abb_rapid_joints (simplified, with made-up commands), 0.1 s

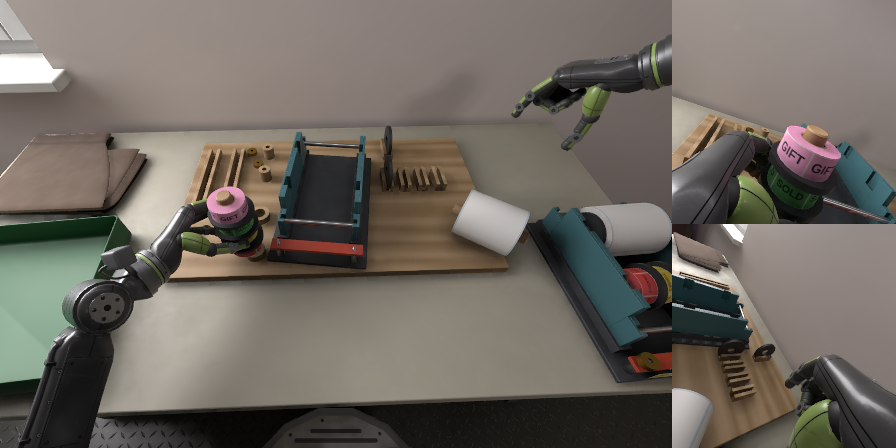R joints 83 62 -69 71 114 -68 -38, 568 -355 220, 6 18 -98, 71 69 17, 56, tips 15 -2 124, 15 95 125, 6 44 74, -10 40 66, -22 39 60. L joints -12 23 7 125 61 -41 32, 440 169 107, 35 -85 -40, -94 -28 -21, 53, tips 16 -13 125, 21 -85 126, 4 -78 125, -13 -80 121, -28 -54 108. Torso joints 344. Base. Head 0 52. Camera 97 -1 546, 62 0 -78, 0 -100 0
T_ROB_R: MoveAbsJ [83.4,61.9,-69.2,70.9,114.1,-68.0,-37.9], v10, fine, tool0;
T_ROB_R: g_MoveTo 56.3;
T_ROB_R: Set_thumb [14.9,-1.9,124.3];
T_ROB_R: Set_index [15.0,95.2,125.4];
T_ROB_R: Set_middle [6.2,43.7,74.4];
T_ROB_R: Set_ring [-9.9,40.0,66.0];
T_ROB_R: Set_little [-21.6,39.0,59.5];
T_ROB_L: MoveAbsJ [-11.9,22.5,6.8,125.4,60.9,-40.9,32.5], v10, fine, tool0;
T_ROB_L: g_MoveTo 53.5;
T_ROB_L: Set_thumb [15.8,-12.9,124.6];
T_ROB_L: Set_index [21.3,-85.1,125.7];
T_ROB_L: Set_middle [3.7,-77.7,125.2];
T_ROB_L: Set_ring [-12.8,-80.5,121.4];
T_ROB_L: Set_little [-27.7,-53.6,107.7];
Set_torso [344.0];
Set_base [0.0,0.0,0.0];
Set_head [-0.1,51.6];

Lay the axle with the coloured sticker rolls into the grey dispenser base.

T_ROB_R: g_MoveTo 56.1;
T_ROB_R: Set_thumb [14.9,-2.4,124.2];
T_ROB_R: Set_index [14.9,94.9,125.4];
T_ROB_R: Set_middle [6.2,44.0,73.7];
T_ROB_R: Set_ring [-9.9,40.0,65.5];
T_ROB_R: Set_little [-21.4,39.0,58.9];
T_ROB_L: MoveAbsJ [-6.6,26.2,6.1,127.8,59.0,-46.5,35.4], v300, fine, tool0;
T_ROB_L: g_MoveTo 39.0;
T_ROB_L: Set_thumb [15.5,-39.7,119.5];
T_ROB_L: Set_index [20.9,-74.1,125.2];
T_ROB_L: Set_middle [4.2,-68.9,123.2];
T_ROB_L: Set_ring [-12.4,-78.6,120.8];
T_ROB_L: Set_little [-24.9,-52.1,106.3];
